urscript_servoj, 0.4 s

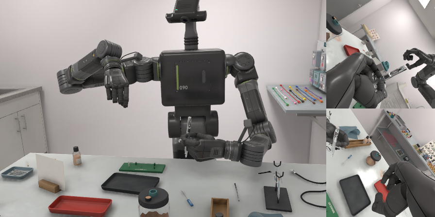R joints 72 71 -46 128 79 -80 33, 399 -256 264, 6 2 -100, 93 35 6, 12, tips 17 28 106, 18 66 107, 6 43 75, -10 40 66, -21 39 60. L joints 33 10 -27 74 118 -71 15, 433 -49 174, -66 -72 20, -74 68 1, 0, tips 17 -36 105, 19 -55 108, 7 -45 63, -10 -43 56, -22 -42 51. Torso joints 369. Base. Camera 1378 -68 502, -97 -5 -24, -4 100 -4
servoj([1.2528, 1.2411, -0.8093, 2.2313, 1.3783, -1.4037, 0.5778]) # right
rq_move(223) # right
set_thumb([0.017, 0.028, 0.106]) # right
set_index([0.018, 0.066, 0.107]) # right
set_middle([0.006, 0.043, 0.075]) # right
set_ring([-0.010, 0.040, 0.066]) # right
set_little([-0.021, 0.039, 0.060]) # right
servoj([0.5748, 0.1773, -0.4699, 1.2980, 2.0666, -1.2383, 0.2668]) # left
rq_move(255) # left
set_thumb([0.017, -0.036, 0.105]) # left
set_index([0.019, -0.055, 0.108]) # left
set_middle([0.007, -0.045, 0.063]) # left
set_ring([-0.010, -0.043, 0.056]) # left
set_little([-0.022, -0.042, 0.051]) # left
set_torso([0.369])
set_base([0.000, 0.000, 0.0000])

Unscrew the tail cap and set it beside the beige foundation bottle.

servoj([1.3006, 0.9412, -0.8668, 2.1257, 1.3785, -1.4321, 0.4487]) # right
rq_move(255) # right
set_thumb([0.018, 0.034, 0.104]) # right
set_index([0.019, 0.058, 0.104]) # right
set_middle([0.006, 0.043, 0.072]) # right
set_ring([-0.010, 0.040, 0.064]) # right
set_little([-0.021, 0.039, 0.059]) # right
servoj([0.5748, 0.1782, -0.4695, 1.2990, 2.0667, -1.2388, 0.2672]) # left
set_thumb([0.021, -0.056, 0.093]) # left
set_index([0.023, -0.035, 0.092]) # left
set_ring([-0.010, -0.042, 0.057]) # left
